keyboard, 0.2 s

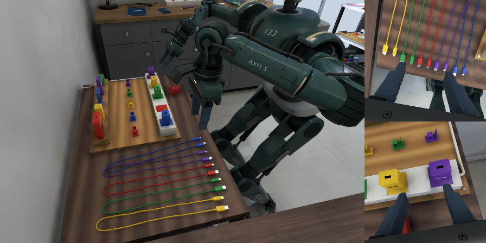R -97 501 1096, -60 78 -17, -28 -1 96, 52. L 45 380 499, -9 100 -2, -25 0 97, 56. Base. Camera 614, 0 62 79, 100 0 0

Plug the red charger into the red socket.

R> d13 s12 i2 l8
